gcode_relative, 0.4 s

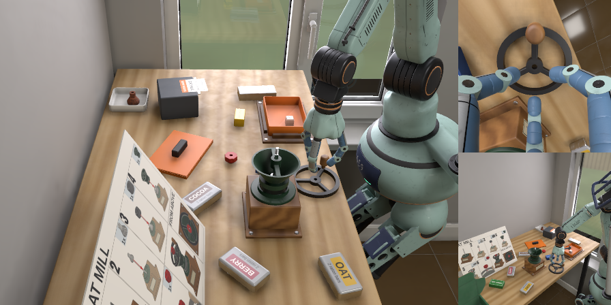R 286 178 67, -1 0 -100, -33 94 0, 40, tips 0 -28 147, 25 14 147, -24 14 147. Base. Camera 725 1061 792, -19 -78 -59, -98 22 3

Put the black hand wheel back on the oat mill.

G91 G1 X-0.2 Y-0.1 Z-25.7 A0.0 B0.0 C0.0 S39.6
